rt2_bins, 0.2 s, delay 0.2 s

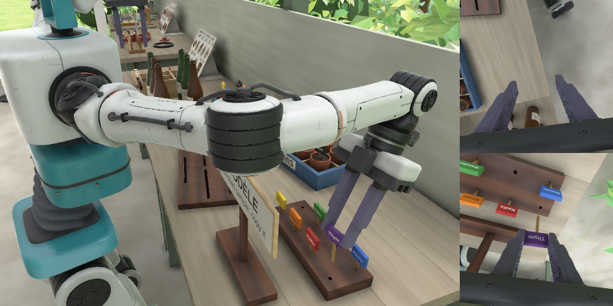R 346 -541 138, -39 5 -92, -12 -99 0, 39. L 340 351 323, 0 0 -100, -93 37 0, 65. Base. Camera -71 -824 563, 49 73 -49, 82 -57 -2

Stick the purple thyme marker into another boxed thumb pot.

0 137 142 142 128 127 157 255 128 128 128 128 128 128 126 128 128 128
